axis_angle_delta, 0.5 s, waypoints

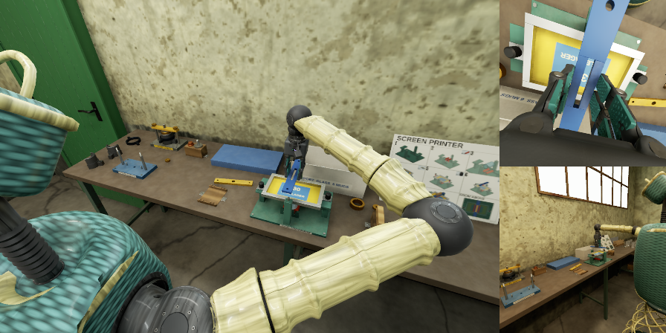R 703 -331 202, -1 1 -100, 10 100 1, 35. Base. Camera -58 -397 762, 78 26 -57, 28 -96 -4

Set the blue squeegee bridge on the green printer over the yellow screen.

position: 0.0 -0.8 -1.6; rotation: -0.97 0.22 0.09 0.2; gripper: 2.5
base: 0.0 0.0 0.0
